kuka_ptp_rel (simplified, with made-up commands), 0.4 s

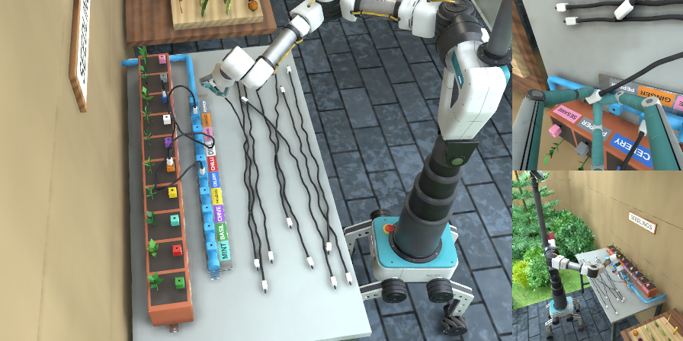R joints 83 33 -99 84 49 -90 -13, 745 -314 896, 31 -51 -80, 42 83 -36, 9, tips 0 -13 198, -3 8 194, -9 5 197. Torso joints 359. Base. Camera 602 1166 2294, 0 -62 -78, -100 0 0

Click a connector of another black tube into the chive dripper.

PTP_REL {A1 2.02, A2 2.27, A3 10.43, A4 0.03, A5 9.34, A6 0.12, A7 8.94}
GRIP(42.8)
SET_middle({middle_x 0.0, middle_y -1.1, middle_z -1.0})
